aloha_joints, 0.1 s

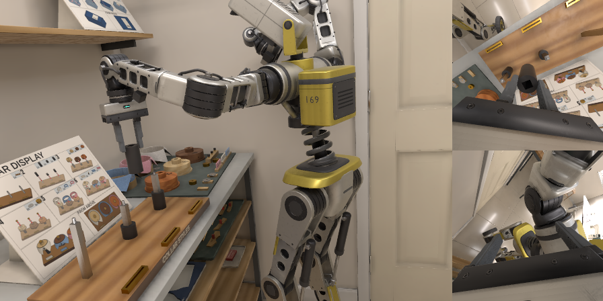R joints 163 20 -139 117 -4 108 144, 176 -161 392, -73 -24 -64, -69 19 70, 110. L joints 84 116 -66 108 99 -107 -16, 207 546 263, 0 -1 -100, 17 98 -1, 38. Torso joints 453. Base. Camera -650 991 467, 71 -65 -26, -69 -71 -11
[1.460, 2.030, -1.152, 1.886, 1.730, -1.863, -0.284, 0.35, 2.837, 0.349, -2.431, 2.045, -0.068, 1.892, 2.515, 1.00, 0.453, 0.000, 0.000, 0.000]

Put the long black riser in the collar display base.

[1.300, 2.110, -1.100, 1.737, 1.753, -1.777, -0.487, 0.26, 2.836, 0.349, -2.431, 2.045, -0.068, 1.890, 2.514, 1.00, 0.453, 0.000, 0.000, 0.000]
